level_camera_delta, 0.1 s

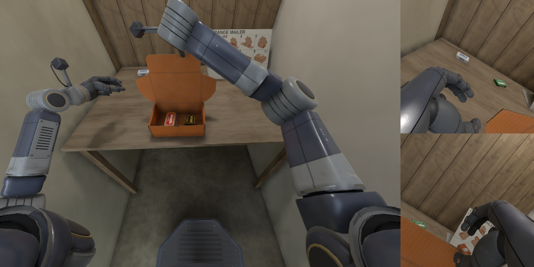R -63 171 552, -1 82 58, -1 -58 82, 35, tips 15 22 124, 24 72 125, 7 72 125, -10 40 66, -22 39 60. L -344 308 523, 73 42 54, 59 0 -81, 35, tips 15 -22 124, 24 -72 125, 6 -72 125, -10 -40 66, -21 -39 59. Base. Head 0 50. Camera 497, 0 77 64, 100 0 0

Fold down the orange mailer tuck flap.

R500515500500500500492t500504500i500496500m500495500r500500500l500500500 L500500500500500500501t500500500i500500500m500500500r500500500l500499499 B500500500
